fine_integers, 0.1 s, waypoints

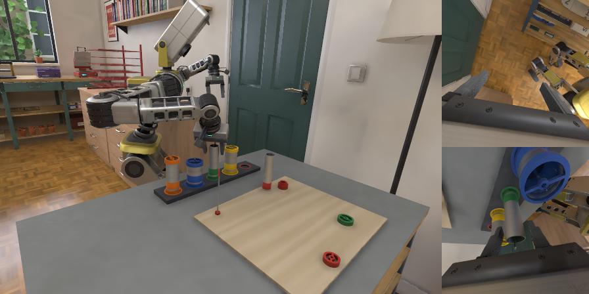R 229 -357 121, 15 51 -85, -96 28 0, 52. L 299 295 227, 11 -13 -98, -74 -68 0, 110. Base. Camera 145 -1204 427, 12 94 -32, 99 -11 4
22867,-35660,12079,-16011,21226,4528,5182,29873,29469,22703,28003,-12299,2415,11000,0,0,0

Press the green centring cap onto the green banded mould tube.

22855,-35607,17020,-15895,21348,4536,5182,29938,29529,22638,27963,-12359,2505,11000,0,-1,8
